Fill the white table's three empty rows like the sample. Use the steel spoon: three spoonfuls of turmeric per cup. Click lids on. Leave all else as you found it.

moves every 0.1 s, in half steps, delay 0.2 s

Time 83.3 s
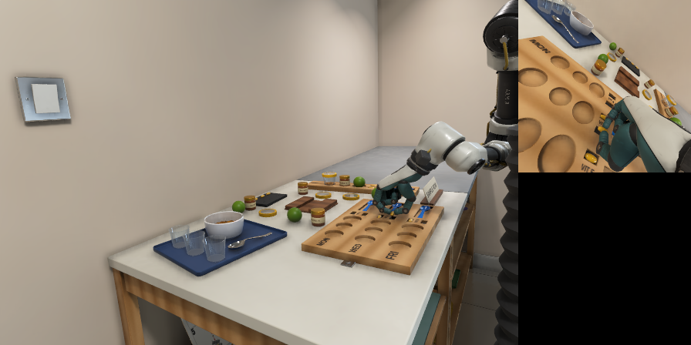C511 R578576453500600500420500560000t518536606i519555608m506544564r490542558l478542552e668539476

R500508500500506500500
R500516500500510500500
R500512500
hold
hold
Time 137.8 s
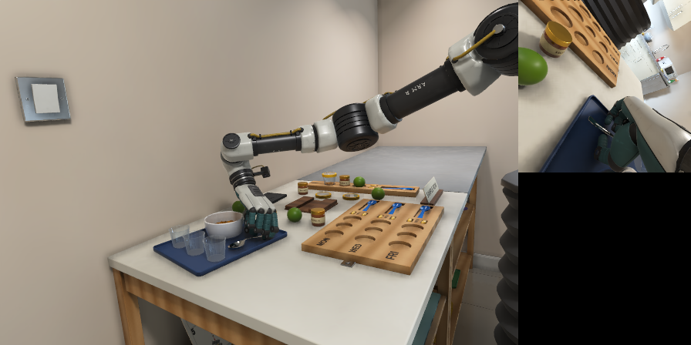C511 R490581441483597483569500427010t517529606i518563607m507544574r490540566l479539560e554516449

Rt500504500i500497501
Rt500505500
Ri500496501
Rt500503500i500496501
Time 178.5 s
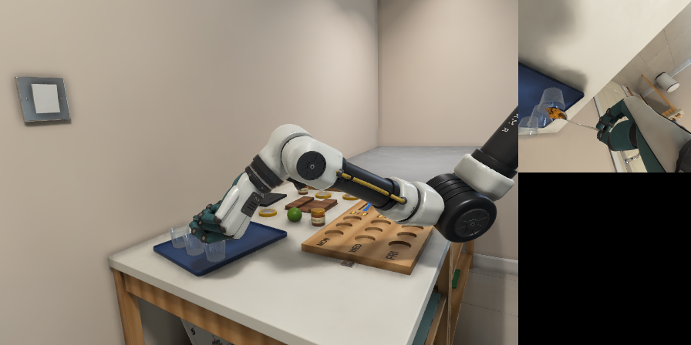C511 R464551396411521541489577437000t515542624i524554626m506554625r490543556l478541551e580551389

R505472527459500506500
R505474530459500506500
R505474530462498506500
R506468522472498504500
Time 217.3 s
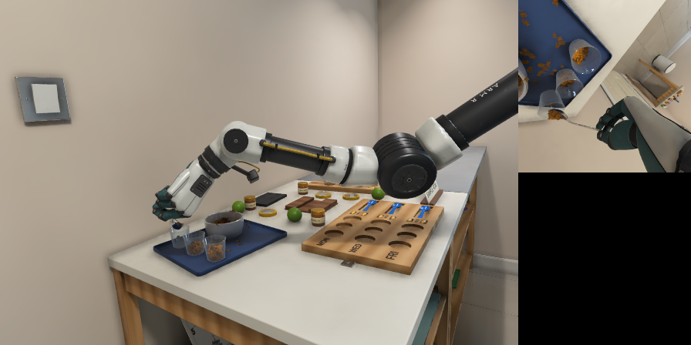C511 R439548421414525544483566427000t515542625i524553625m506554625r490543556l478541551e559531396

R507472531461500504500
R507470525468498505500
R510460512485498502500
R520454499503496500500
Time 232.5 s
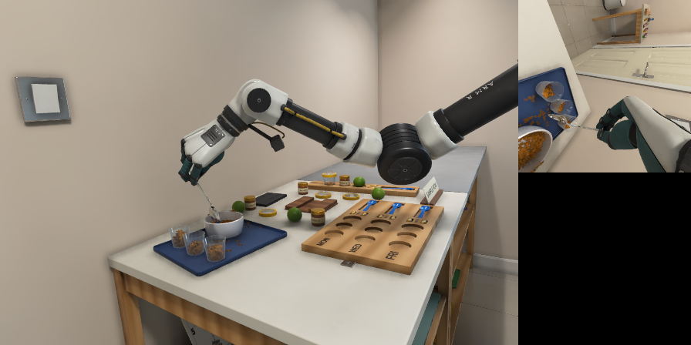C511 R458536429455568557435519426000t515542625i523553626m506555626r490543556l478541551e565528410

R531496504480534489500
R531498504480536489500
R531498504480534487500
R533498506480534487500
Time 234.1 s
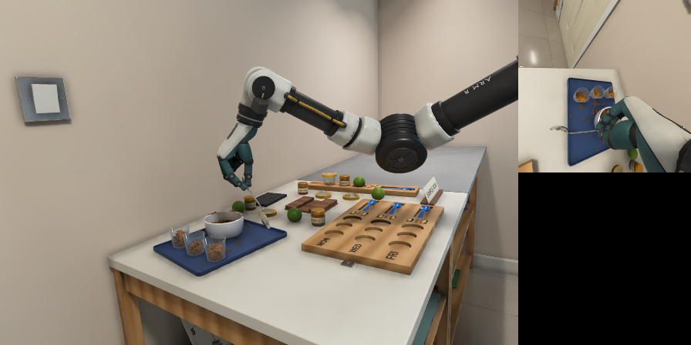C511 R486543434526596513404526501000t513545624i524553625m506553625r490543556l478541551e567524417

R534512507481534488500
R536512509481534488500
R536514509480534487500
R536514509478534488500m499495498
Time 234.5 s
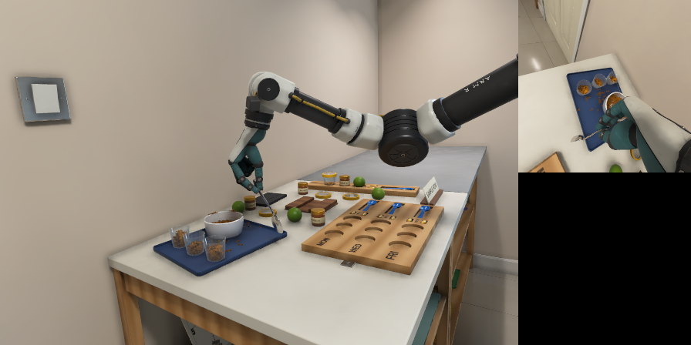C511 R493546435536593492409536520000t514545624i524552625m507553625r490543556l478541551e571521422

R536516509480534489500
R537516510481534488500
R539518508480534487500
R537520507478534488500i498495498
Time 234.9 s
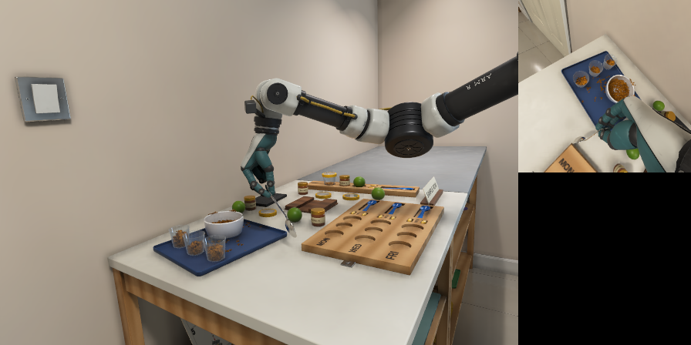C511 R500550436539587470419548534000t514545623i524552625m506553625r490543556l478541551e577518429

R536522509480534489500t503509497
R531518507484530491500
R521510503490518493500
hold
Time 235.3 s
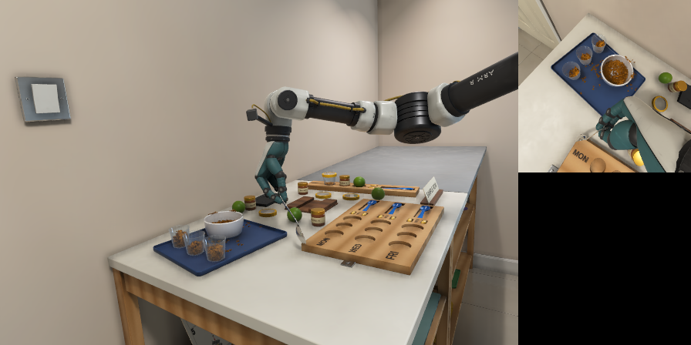C511 R506554437536578449433560544000t513545623i524553625m506553625r490543556l478541551e585513437

hold
hold
B502500498
B510502493
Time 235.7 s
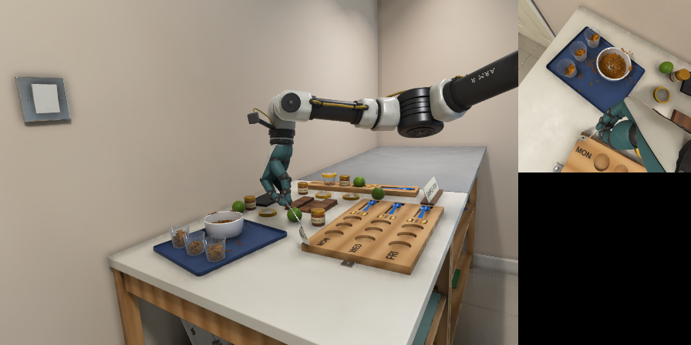C511 R508555437535576445437563546000t513545624i524553625m506553625r490543556l478541551e588510439

B521504485
B532506477
B539507472
B544508468
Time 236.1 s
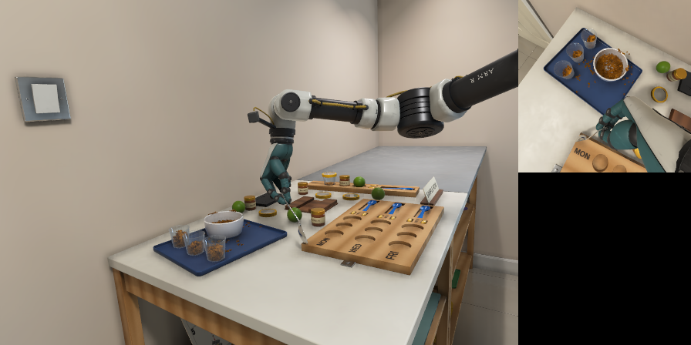C511 R507555439533576444438562548000t513545624i524553625m506553625r490543556l478541551e587510439

B546508467
B544507468
B539506472
B531505477
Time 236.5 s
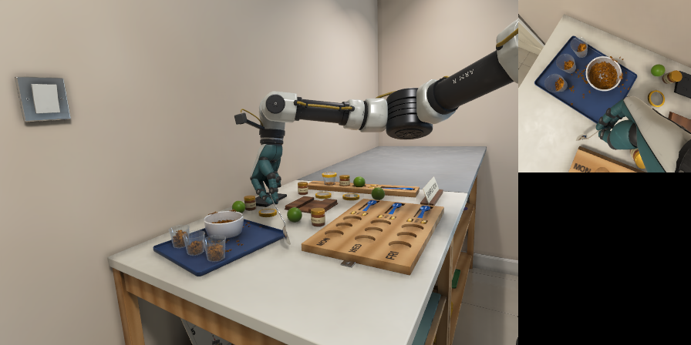C511 R500555443528576441443562553000t514545624i524553625m506553625r490543556l478541551e580510436

B521504484
B510502492
hold
hold
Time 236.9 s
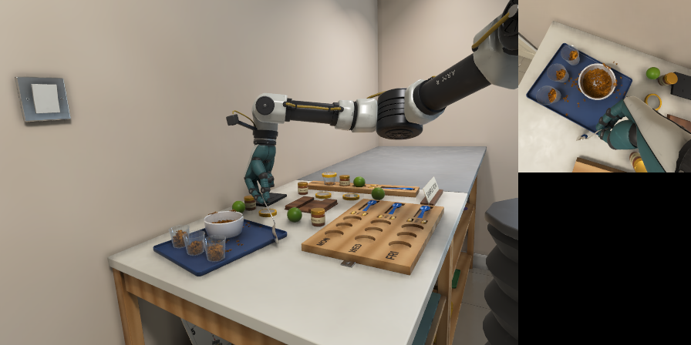C511 R495556446524576439446563556000t514545624i524553625m506553625r490543556l478541551e576510434

hold
hold
hold
hold
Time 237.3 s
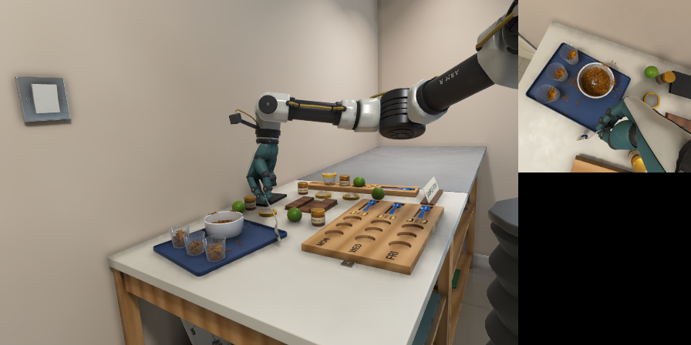C511 R497555447524576439446562556000t514545624i524553625m506553625r490543556l478541551e576510434

hold
hold
R501524496
R498552496
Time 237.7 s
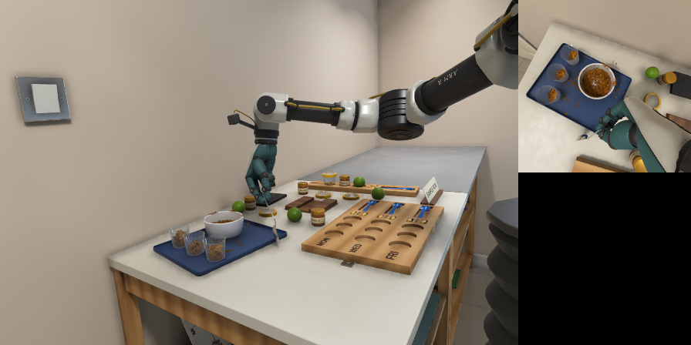C511 R496555446524576439446562556000t514545624i524553625m506553625r490543556l478541551e575510434

R497566494
R497556494
R500534494
R501510496
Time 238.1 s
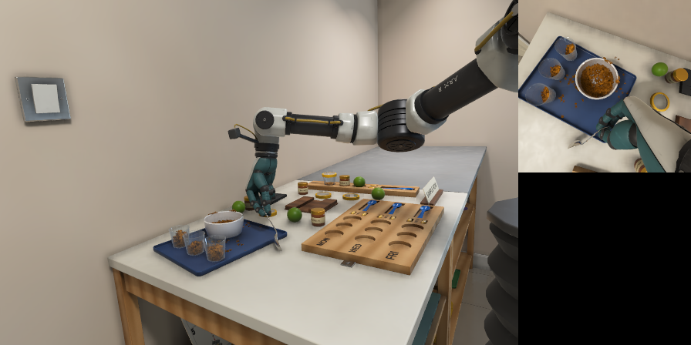C511 R495566446524576439446563556000t514545624i524553625m506553625r490543556l478541551e574516431

hold
hold
hold
R501486499
R501476499
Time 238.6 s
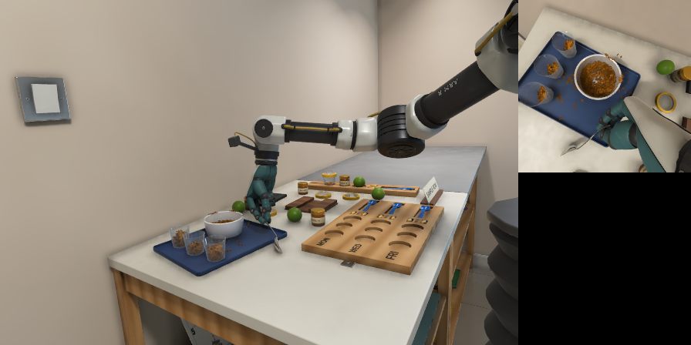C511 R495569446524576439446563556000t514545624i524553625m506553625r490543556l478541551e573519429

R501468499
R503470497
R503480497
hold
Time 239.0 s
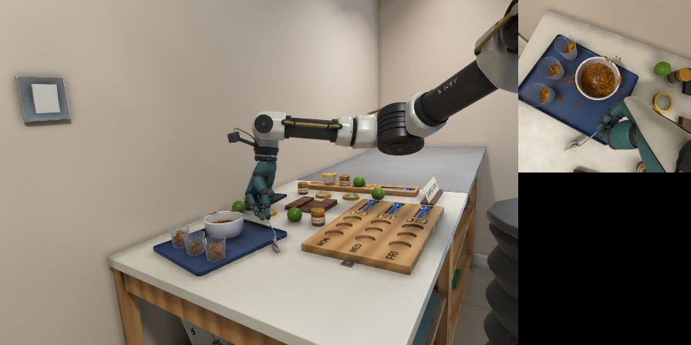C511 R495565446524576439446562556000t514545624i524553625m506553625r490543556l478541551e573517430

hold
R504478490
R506460481
R506450479497500500500
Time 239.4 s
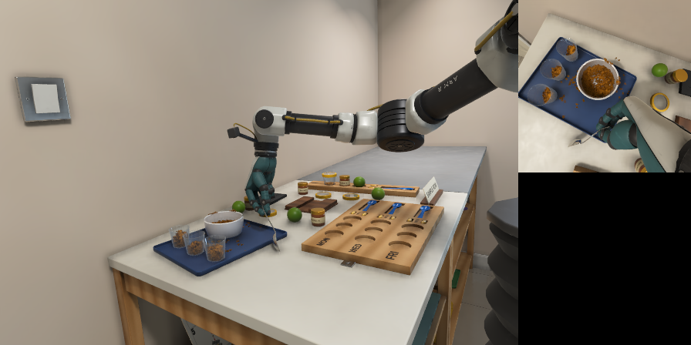C511 R495563446524576439446562556000t514545624i524553625m506553625r490543556l478541551e573516431

R506450479
R504450481
R501450482
R498454482497494503500
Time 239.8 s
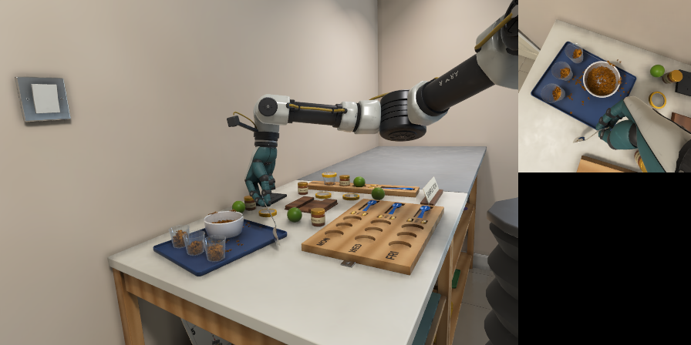C511 R496555442524575438446563556000t514545624i524553625m506553625r490543556l478541551e576510435

R497460483499484507500
R492470488502474510500
R493480490503466514500
R491490492505462515500
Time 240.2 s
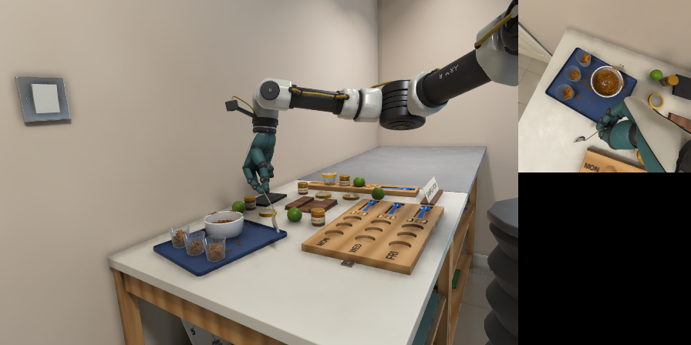C511 R495547439526575439442562553000t514545624i524553625m506553625r490543556l478541551e577504436

R493492493506462517500
R493494493505462518500
R493494493505462518500
R494494495506464517500
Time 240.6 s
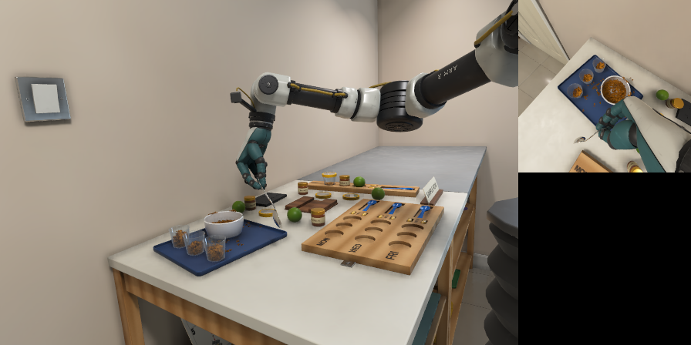C511 R493545438532580449425554538000t514545624i524553625m506553625r490543556l478541551e576506436

R493492493506464517500
R493492493506462517500
R493492493505462518500
R494494495503462517500
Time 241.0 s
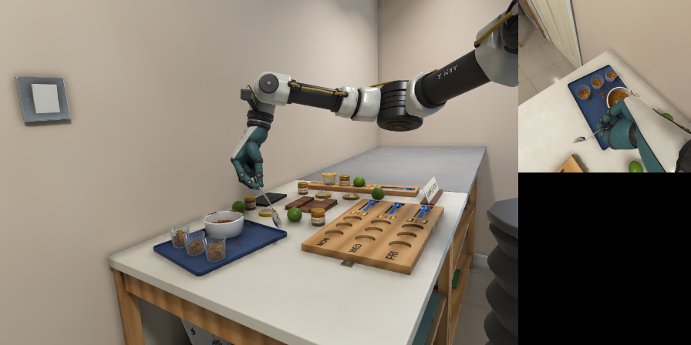C511 R492544438534586461411543518000t514545624i524553625m506553625r490543556l478541551e576505436

R495494493505462518500
R495494493505462518500
R495494493506464517500
R494494495505464518500
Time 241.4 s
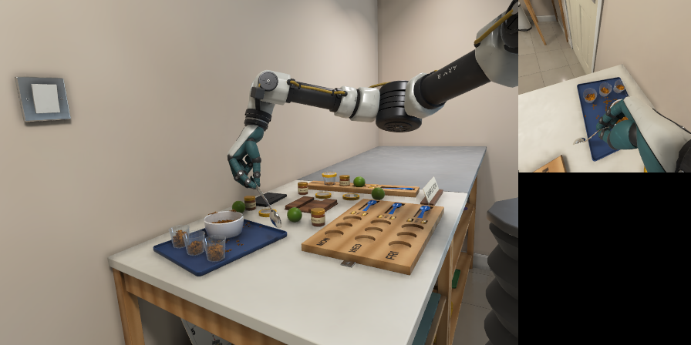C511 R490544438532591473405531494000t514545624i524553625m506553625r490543556l478541551e575505436

R495494493505464518500
R497494494505464518500
R497494494505464518500
R497496494504464520500
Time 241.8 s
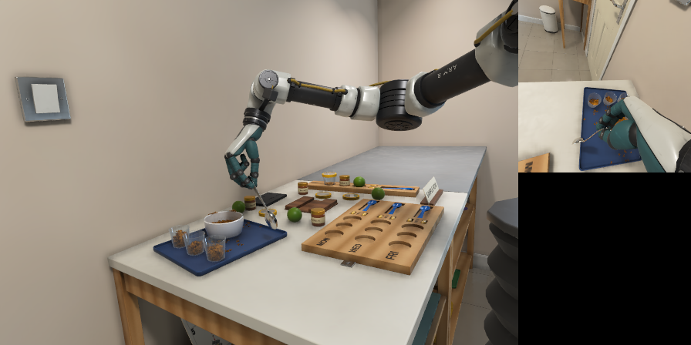C511 R488543437525596485407520470000t514545624i524553625m506553625r490543556l478541551e575505436

R497496494504464520500
R497496494504464520500
R496496496505464521500
R497496494502464521500
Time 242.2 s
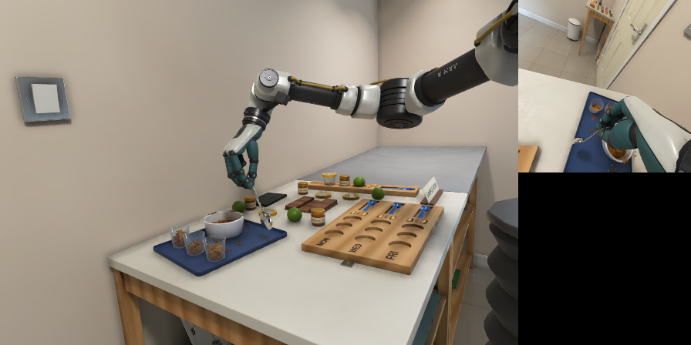C511 R487543437515599493416509447000t514545624i524553625m506553625r490543556l478541551e576504436

R498496496502464521500
R498496496504464520500
R498496496505464521500
R497498494505464521500
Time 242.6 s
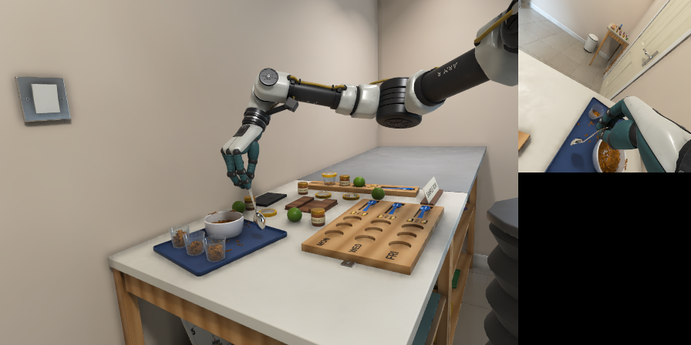C511 R485543437501600497431499428000t514545624i524553625m506553625r490543556l478541551e576503436

R497496497502464521500
R497496497502462521500
R497496497502464521500
R498498496504464520500
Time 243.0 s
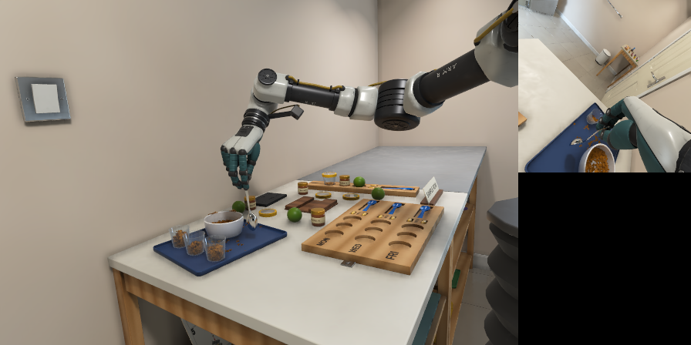C511 R484543436485599499455492411000t514545624i524553625m506553625r490543556l478541551e573506435

R498498496504464520500
R498498496504466520500
R497496497505470518500
R500498497503480511500
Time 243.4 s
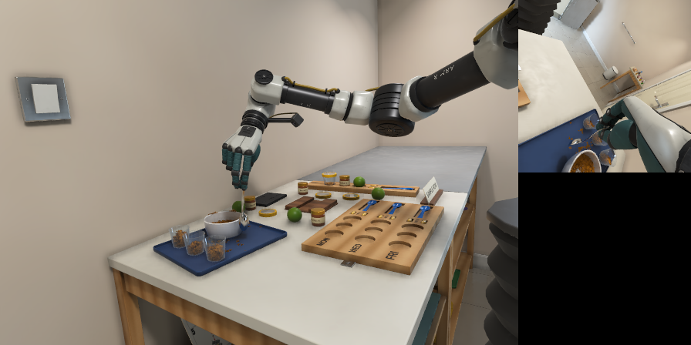C511 R482543436473596496478490403000t514545624i524553625m506553625r490543556l478541551e571508434

hold
R503496497
hold
hold
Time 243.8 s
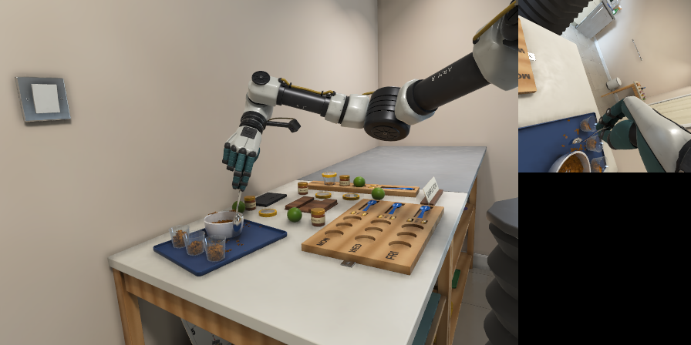C511 R481544436466594493494490401000t514545624i524553625m506553625r490543556l478541551e568509433

hold
R498502485
R495508470
R492510462t504510497i498494498
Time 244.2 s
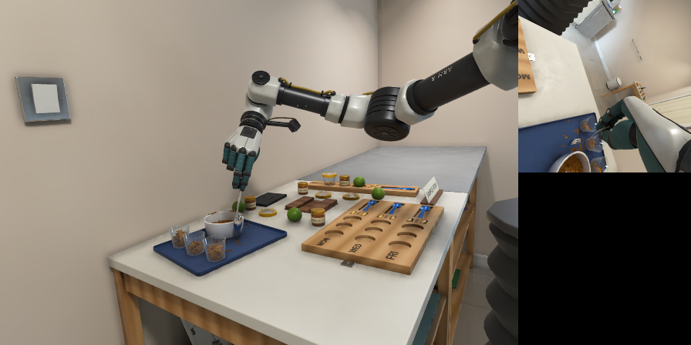C511 R481543436466594493493490401000t514545624i524553625m506553625r490543556l478541551e568509433

R492510462
R493510466
R493512469
R496514475
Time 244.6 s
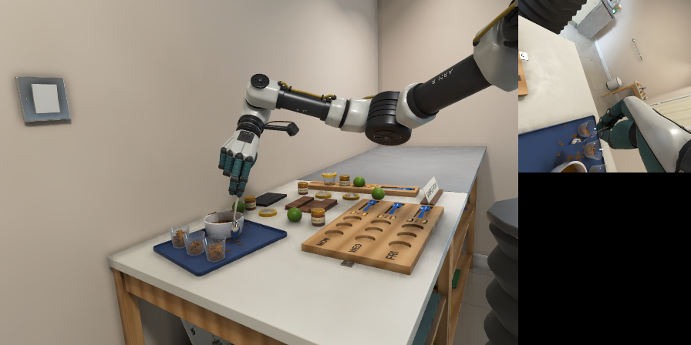C511 R479546430466594493493491401000t514545624i524553625m506553625r490543556l478541551e568512431

R499514483
R508510497
R517504511500498500500
R522500520
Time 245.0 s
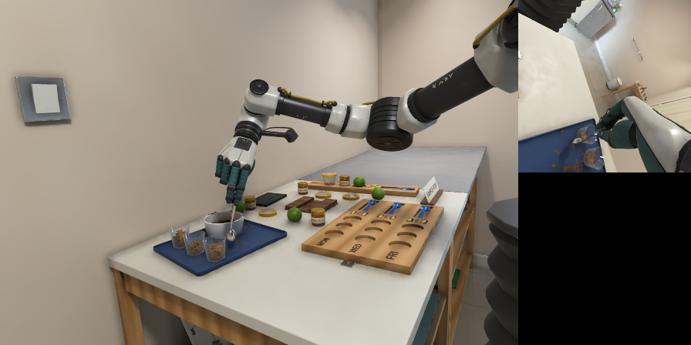C511 R478549425466594493493491401000t514545624i523553626m506553625r490543556l478541551e568515430

R525500523503498500500
R523502522
R523502522501498499500
R522502520
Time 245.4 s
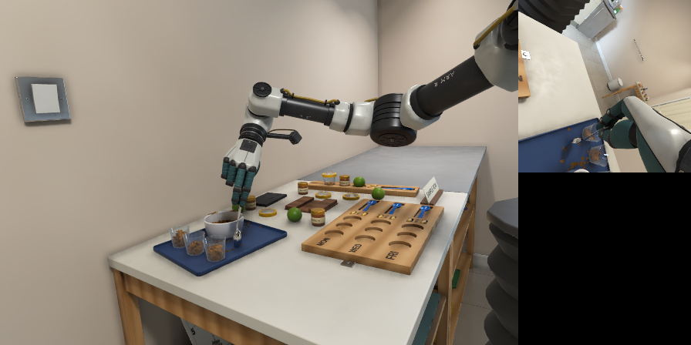C511 R482551428466594493494491401000t514545624i523553626m506553625r490543556l478541551e571512432

R522504520501498499500
R522506523504498498500
R525506526
R525508526503498497500
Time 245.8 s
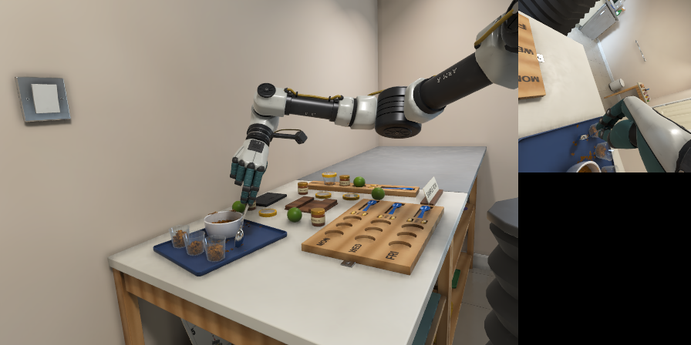C511 R486552433467594494496492400000t514545624i523553626m506553625r490543556l478541551e574508435

R525508526503498497500
R524510525
R522512526
R519518523
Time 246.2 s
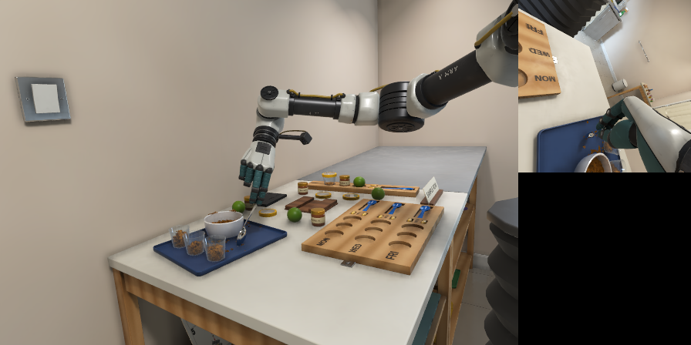C511 R491554439469595495497494400000t514545624i524554626m506553625r490543556l478541551e577505436

R518522522
R515526516501500501500
R510530512503500506500
R506534508503500508500
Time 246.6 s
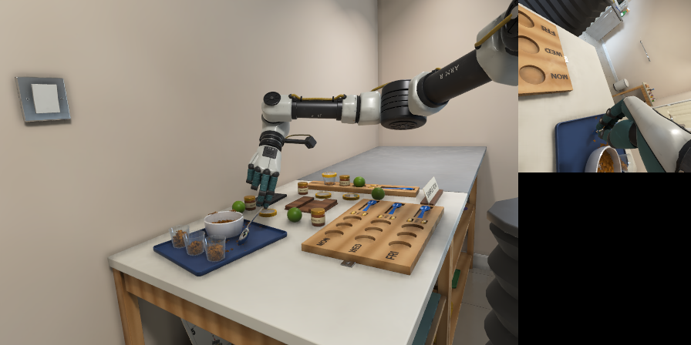C511 R495558444469595495497494400000t514545624i523554626m506553625r490543556l478541551e578505436

R504534504505500510500
R503534500505500510500
R503534500503500511500
R500532500503502511500
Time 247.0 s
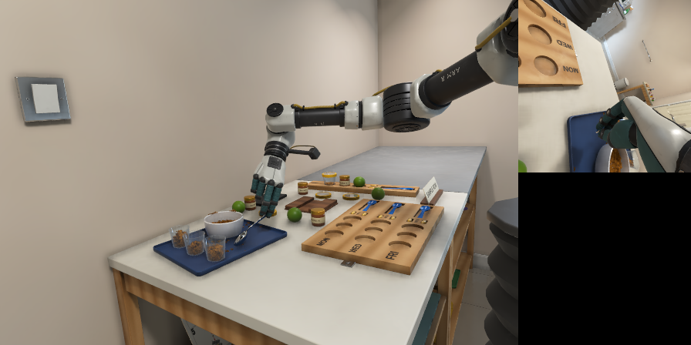C511 R496565447464593497497496400000t514545624i524554626m506553625r490543556l478541551e579506436

R500530500
R500524500503500503500t502510496
R500520500t501507497i499494498m500498499
R499510499
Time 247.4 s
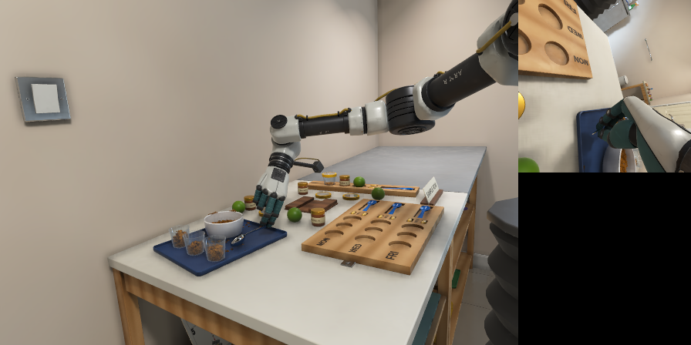C511 R495573448458591499497498400000t515545624i524554626m506552625r490543556l478541551e581509436

R500502497i500497499m500496498
Rt501507498r500500501
Rt501508497i499497499
Rt502510496m499495497
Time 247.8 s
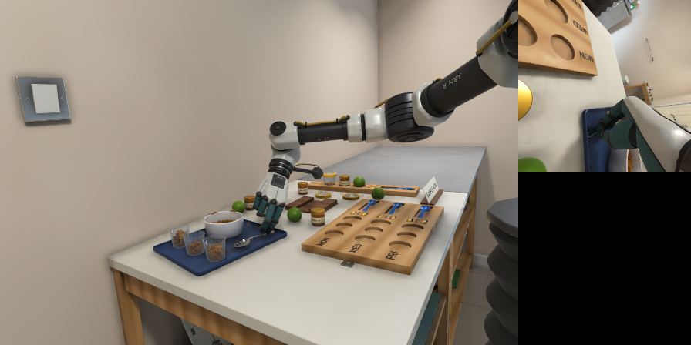C511 R495576448458591500497498400000t515545624i523551625m506553625r490543556l478541551e579512434

hold
Rr500500499
Rt501503499i499498499m500498499l500501499
Rt501501500i500499500r500499501l501500501
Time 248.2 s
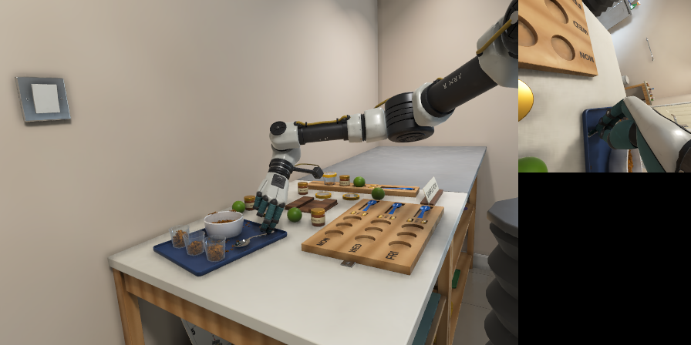C511 R495576448458591500497498400000t514546623i524552625m506553625r490543556l478541551e580512434

Rr500499502l501499502
Rt501502499m500499499r500499503l501499503
R497498492t501503499i499499499m500498500r500499503l500499503
R491498486l501500502
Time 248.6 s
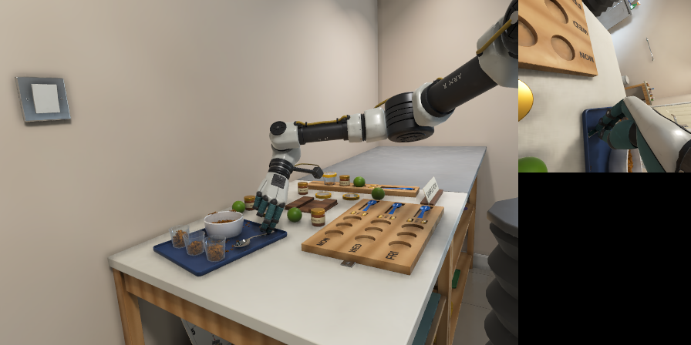C511 R495576448458591500497498400000t514545624i524552626m506553625r490542558l479541552e580512434

R490498485t501501500i500501500m501500500l500500502
Rt501493501i501506501m500505500r500499503l501499502
Rt500487500i502512501m500509500r500499505l500499504
Rt501487500i500511501m500509500r500499505l500499504
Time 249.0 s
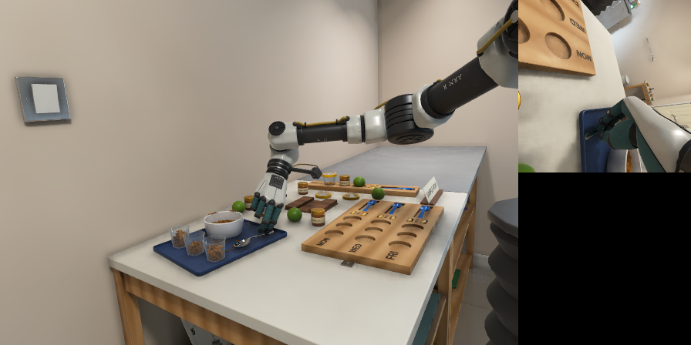C511 R494576446458591500497498400000t514544624i523552625m506554625r490542560l479541555e579513434

Ri500506500r500499503l500499502
Ri499503500r500500502l500500502
hold
hold
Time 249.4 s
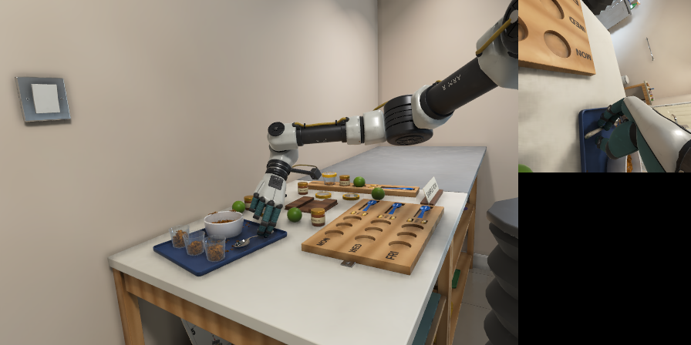C511 R493576446458591500497498400017t515531624i524563626m506563625r490540565l479539559e579513434

R501488499
R501476499
R499464499
R497460497
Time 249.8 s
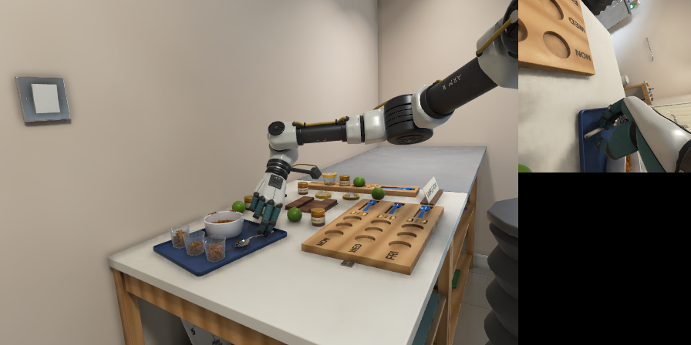C511 R493575446458591500497498400018t515531624i523563626m506563625r490540566l479539560e579513434

R491452497
R486444495
R483440492
R486448492
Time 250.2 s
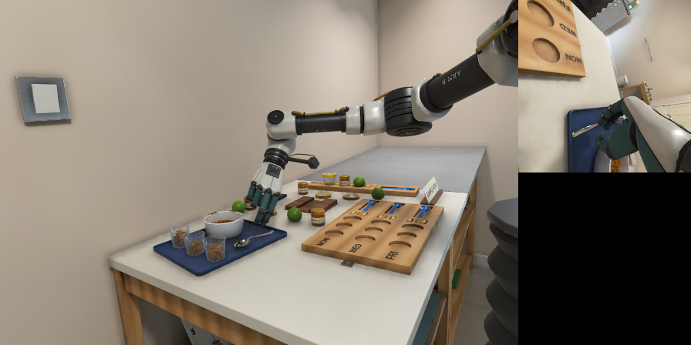C511 R491565446458591500497498400018t515531624i523563626m506563625r490540566l479539560e579508436

R491464495
hold
hold
hold
